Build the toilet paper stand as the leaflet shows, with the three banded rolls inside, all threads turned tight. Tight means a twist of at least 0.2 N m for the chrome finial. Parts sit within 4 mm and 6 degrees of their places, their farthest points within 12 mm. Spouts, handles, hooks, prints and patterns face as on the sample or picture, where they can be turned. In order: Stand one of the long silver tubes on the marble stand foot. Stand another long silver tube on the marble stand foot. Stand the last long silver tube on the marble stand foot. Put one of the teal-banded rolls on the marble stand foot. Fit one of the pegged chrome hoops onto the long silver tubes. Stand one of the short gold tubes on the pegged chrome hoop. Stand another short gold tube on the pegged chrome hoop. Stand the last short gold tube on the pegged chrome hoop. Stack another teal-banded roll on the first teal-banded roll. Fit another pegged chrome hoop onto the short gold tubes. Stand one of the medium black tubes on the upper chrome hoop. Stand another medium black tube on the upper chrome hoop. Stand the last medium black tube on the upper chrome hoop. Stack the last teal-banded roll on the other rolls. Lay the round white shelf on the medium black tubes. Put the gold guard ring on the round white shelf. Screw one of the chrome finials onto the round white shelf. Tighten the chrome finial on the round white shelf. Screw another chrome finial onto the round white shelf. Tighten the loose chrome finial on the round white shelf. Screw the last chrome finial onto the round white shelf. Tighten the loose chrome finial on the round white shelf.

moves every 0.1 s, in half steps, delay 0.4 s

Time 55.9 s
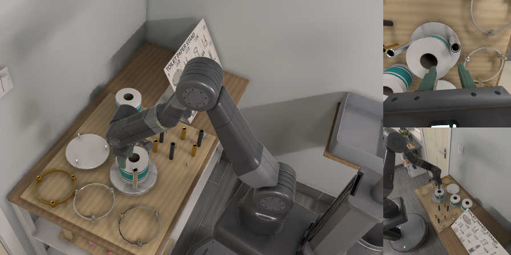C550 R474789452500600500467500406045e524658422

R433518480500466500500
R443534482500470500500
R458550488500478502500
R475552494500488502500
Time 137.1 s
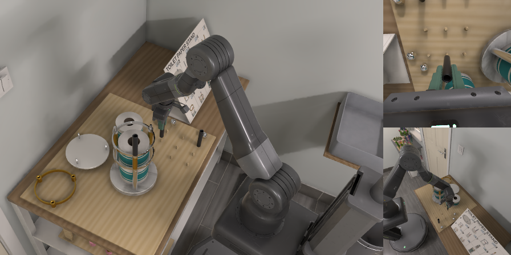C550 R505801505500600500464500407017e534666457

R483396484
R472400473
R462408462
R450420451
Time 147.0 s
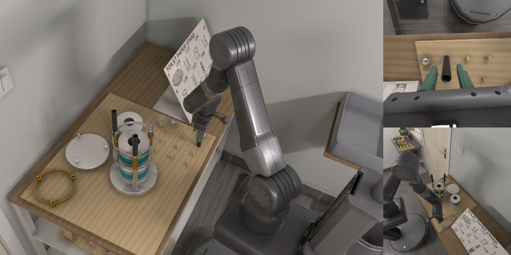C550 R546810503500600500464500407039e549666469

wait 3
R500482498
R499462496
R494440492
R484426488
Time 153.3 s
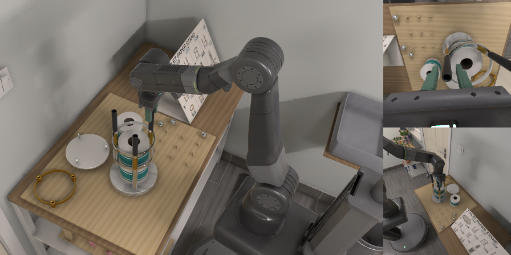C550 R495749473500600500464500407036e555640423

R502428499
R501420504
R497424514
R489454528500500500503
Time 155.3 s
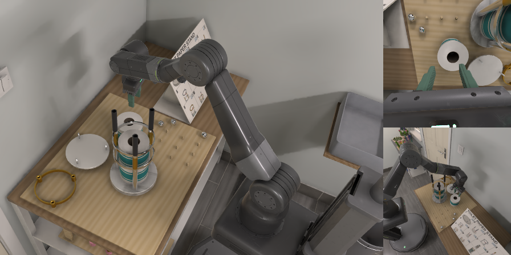C550 R477774513500600499469499405049e528667453

R500510498
hold
hold
hold
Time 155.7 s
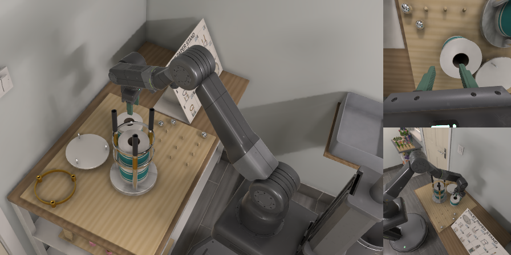C550 R475791518500600500469500405049e522678459

R500516498
R500536500
R498554500
R498558500
R500550500
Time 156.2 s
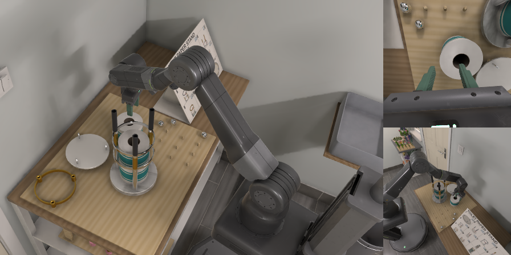C550 R475793518500600500469500405049e522679459

R502534499
R502516499
hold
hold
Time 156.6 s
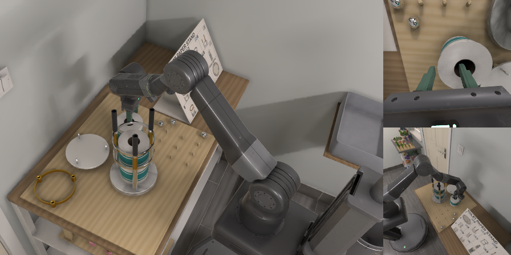C550 R474805518500600500469500405049e519685462

R500498498500500500478
hold
hold
hold
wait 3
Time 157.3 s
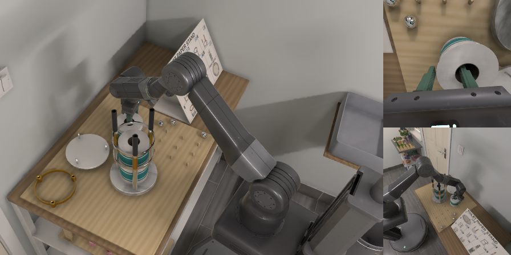C550 R475808518500600500469500405049e517688463

R500498498500500500493
hold
hold
R502482499
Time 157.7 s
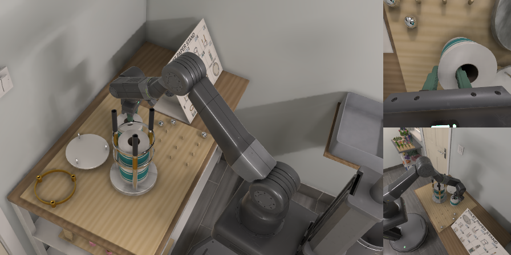C550 R475808518500600500469500405033e517688463

R502462499
R502434499
R500414500
R500400498
R500394498
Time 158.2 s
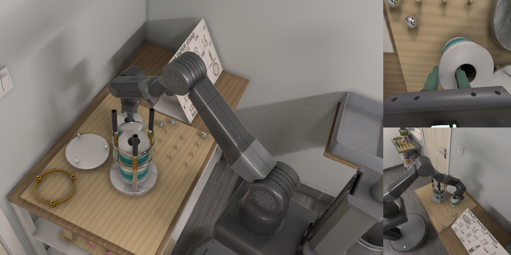C550 R475806518500600500469500405031e518687463

R500392498
R502394499
R502394499
R500394498
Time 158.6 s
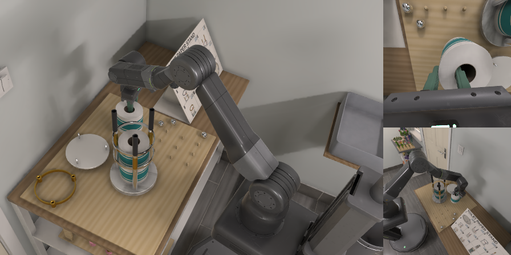C550 R475787518500600500469500405031e523678459

R500394498
R502394499
R503394497
R501394494
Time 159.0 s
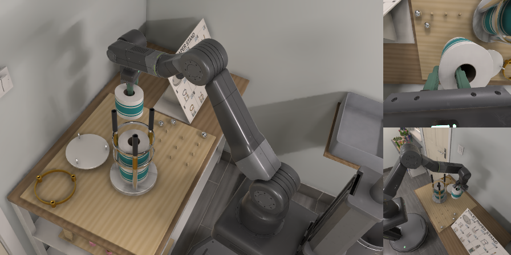C550 R475767518500600500469500405031e529668454

R504396484
R507400471
R512410449
R514424431
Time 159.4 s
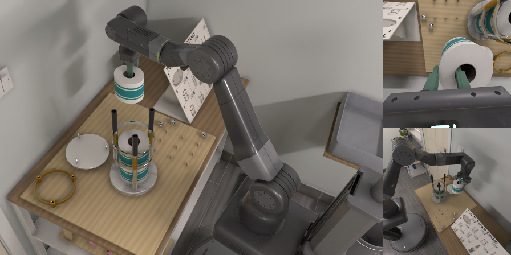C550 R475741517500600500469500405031e534661450

R517446414
R520466402
R523486396
R522498398
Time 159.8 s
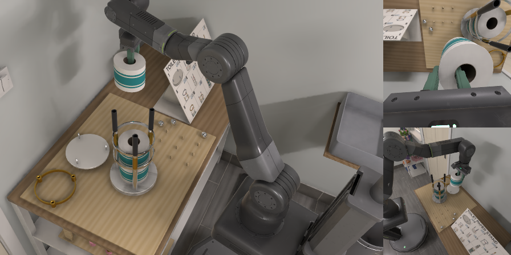C550 R476720510500600500469500405031e539655443

R520502402
R518504410
R516504432
R510502457
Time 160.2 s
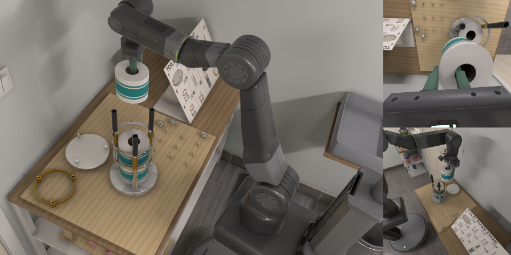C550 R480714491500600500469500405031e549644430

R505498481
R504498493
hold
hold
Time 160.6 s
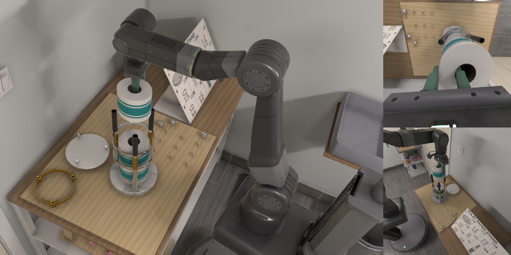C550 R484716471500600500469500405031e558639420

R502514500
R501534502
R501558502
R502576500
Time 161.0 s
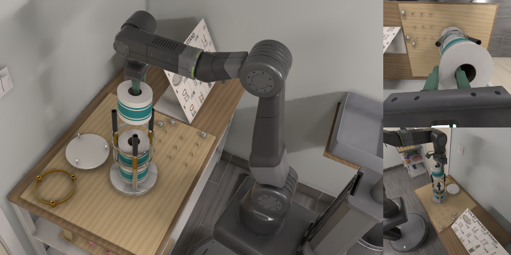C550 R484716470500600500469500405031e559638418

R502586499
R500586498
R500580498
R502570499
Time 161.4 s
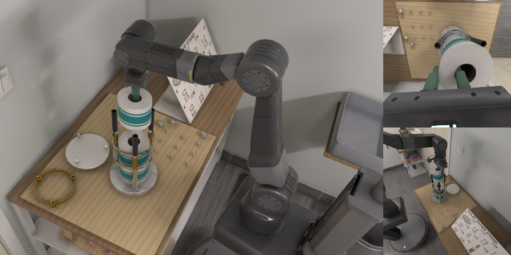C550 R484726470500600500469500405031e557639419

R502550499
R502532499
R502522499
R502518499
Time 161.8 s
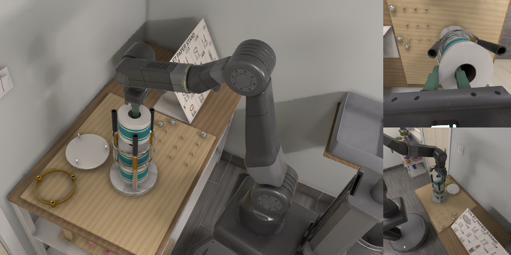C550 R484744470500600500469500405031e551642422

R502510500
hold
hold
hold
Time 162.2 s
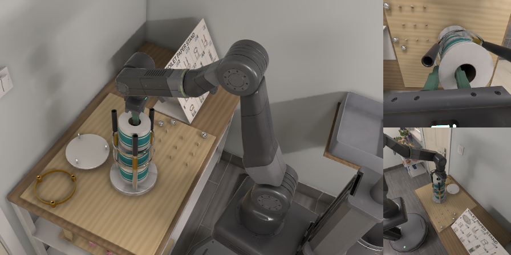C550 R484752470500600500469500405031e548644424

R502498499500500500514
hold
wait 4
R502490499
R502476499
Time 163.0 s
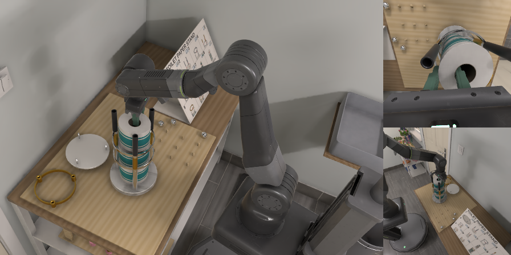C550 R484753470500600500469500405031e547644424

R502454499
R500432500
R488424499500500500493
R466432496
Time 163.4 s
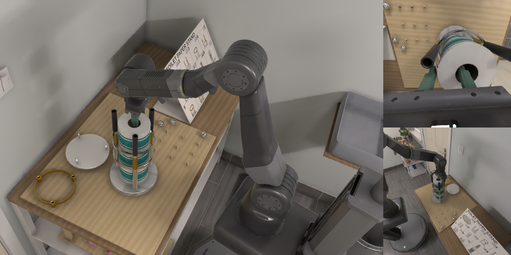C550 R484752470500600500469500405045e547644424

R438454493500502500490
R414480492500504500500
R401496491500506500495
R398502490500506502500
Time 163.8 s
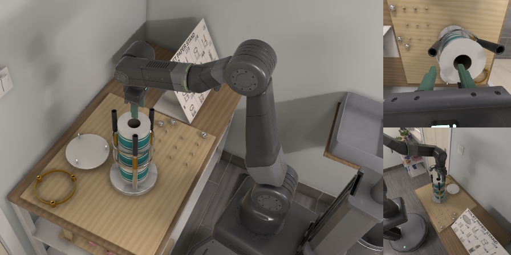C550 R483739470500600500469500405045e552642422

R400504488500504502500
R400508490500504502500
R401518491500506502496
R407534492
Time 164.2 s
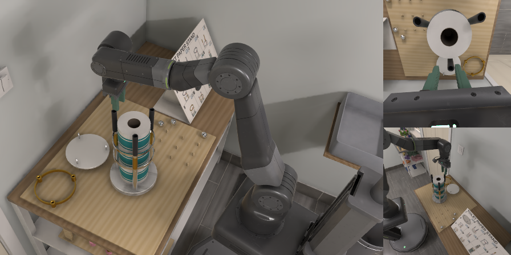C550 R468733469501600500467500406032e541647423

R420552491502504500500
R438572493
R458588496500502502500
R480596499
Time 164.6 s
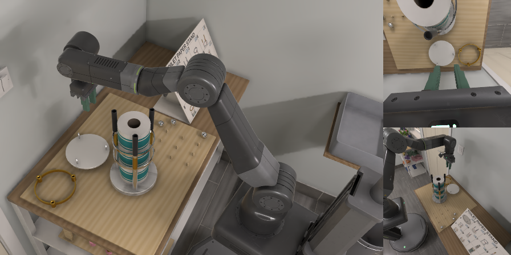C550 R442736466500600500462500407028e523659425

R494600501500500502497
R500600500500500502497
R502602500
R502602500
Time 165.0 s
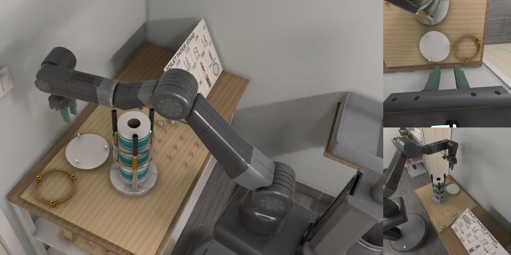C550 R428748465501600500460501408028e510673426

R502598500
R502592499
R502576499
R502552500
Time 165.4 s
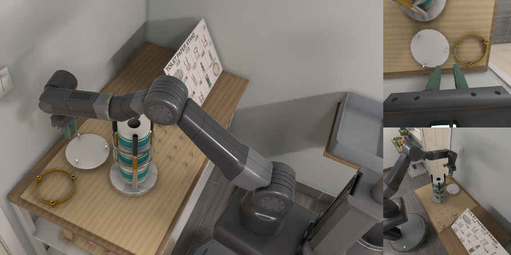C550 R426771465500600500460500408025e504681427

R504528501
R504510501
hold
hold
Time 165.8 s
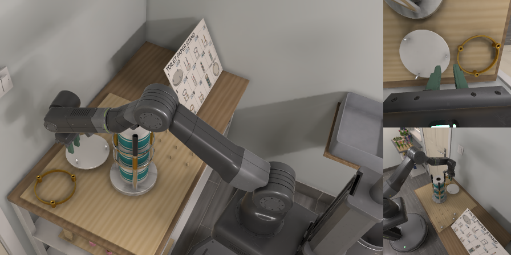C550 R426794465500600500460500408025e499690429

R502498500
R502500500
R502512500
R501526502
R501544502
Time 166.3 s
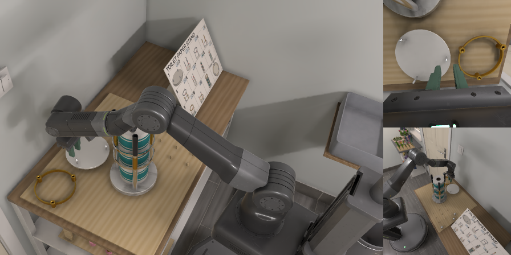C550 R426798465500600500460500408025e498692429

R501558502
R501558502
R501550502
R502536500
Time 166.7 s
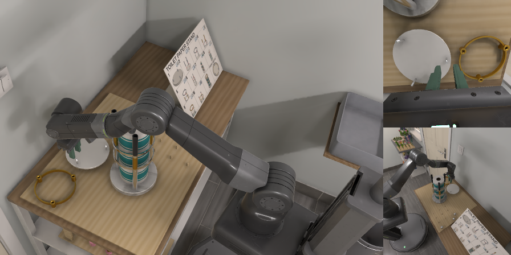C550 R426803465500600500460500408025e497694429

R502526499
R502512499
hold
R502498500
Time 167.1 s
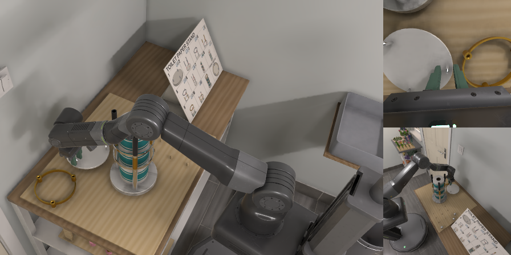C550 R426814466500600500460500408025e494702431

R502498500500500500475
R502498500
hold
hold
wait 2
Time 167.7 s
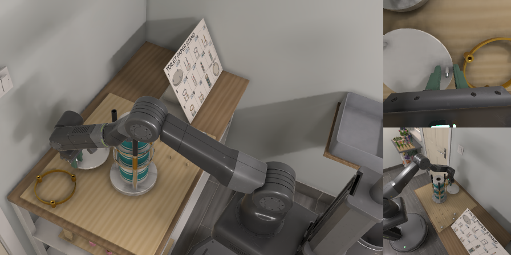C550 R426818466500600500460500408025e493704431

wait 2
R502482500
R502462500
R502432500
R502410500502500499500
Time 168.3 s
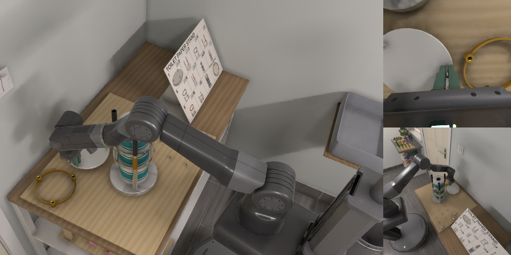C550 R426818466500600500460500408006e493704431

R502394500
R502392500
R502390500
R502390500
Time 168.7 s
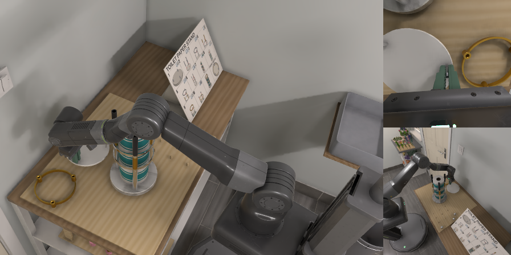C550 R426813466500600499460499408006e495699430

R504392499
R504392499
R502390500
R502392500
